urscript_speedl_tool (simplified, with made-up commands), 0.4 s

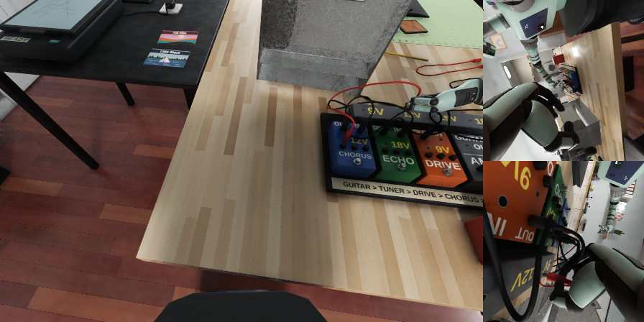R 409 368 409, -43 59 68, -87 -8 -48, 3, tips 14 26 91, 16 45 93, 6 38 52. L -377 202 237, 34 55 76, -91 1 40, 11, tips 14 -23 91, 14 -56 92, 5 -36 62. Base. Head -1 44. Camera 475, 0 84 54, 100 -1 0

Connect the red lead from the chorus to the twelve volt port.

right: speedl(in_tool([0.010, 0.004, 0.010, -0.02, -0.09, 0.02]), a=5)
right: rq_move(255)
right: set_thumb([0.000, 0.000, 0.000])
right: set_index([0.000, 0.000, 0.000])
right: set_middle([0.000, 0.000, 0.000])
left: speedl(in_tool([0.000, 0.000, 0.000, 0.00, 0.00, 0.00]), a=5)
left: rq_move(219)
left: set_thumb([0.000, 0.000, 0.000])
left: set_index([0.000, 0.000, 0.000])
left: set_middle([0.000, 0.000, 0.000])
set_base([0.000, 0.000, 0.000])
set_head([0.00, 0.00])
